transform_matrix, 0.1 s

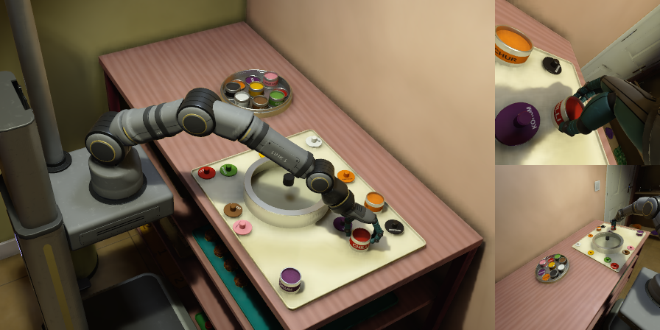R 529 -435 40, 7 -8 -99, 69 -72 11, 46, tips 13 9 105, 18 68 106, 4 68 105. Base. Camera -244 -1098 1141, 40 62 -67, 86 -50 5
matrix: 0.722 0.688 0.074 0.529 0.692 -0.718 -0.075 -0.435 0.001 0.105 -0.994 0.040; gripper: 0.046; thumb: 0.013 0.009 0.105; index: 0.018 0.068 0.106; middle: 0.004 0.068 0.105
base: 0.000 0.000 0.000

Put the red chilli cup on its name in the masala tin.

matrix: 0.722 0.688 0.073 0.529 0.691 -0.719 -0.075 -0.435 0.001 0.105 -0.995 0.039; gripper: 0.028; thumb: 0.017 0.052 0.089; index: 0.017 0.040 0.097; middle: 0.004 0.053 0.101
